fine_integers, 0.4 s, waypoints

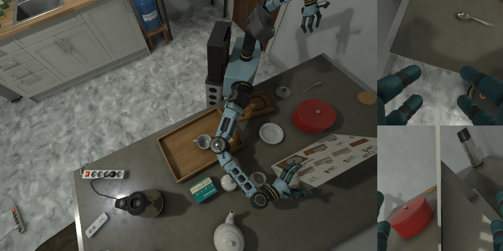R 420 -552 937, 72 69 1, 60 -62 -50, 112, tips 19 -66 131, 19 66 131, -19 66 131, -19 -65 131. L 381 361 1009, 43 -25 -87, -50 -87 0, 39, tips 19 28 131, 19 -27 131, -19 -27 131, -19 27 131. Base. Camera 70 -780 1781, -24 36 -90, 94 32 -13
41959,-55214,93725,-17485,-2119,-14134,11170,1884,-6635,13098,1857,6642,13124,-1857,6634,13130,-1857,-6545,13104,38105,36065,100905,28131,-7520,7531,3939,1858,2819,13099,1857,-2740,13130,-1857,-2740,13130,-1857,2740,13130,0,0,0

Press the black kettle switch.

39059,-57940,94338,-17570,-2159,-14117,11170,1879,-6629,13103,1857,6596,13104,-1857,6573,13158,-1857,-6585,13089,38102,36063,100906,28129,-7521,7539,3964,1858,2795,13039,1857,-2793,13139,-1857,-2793,13139,-1857,2793,13139,-14,9,2
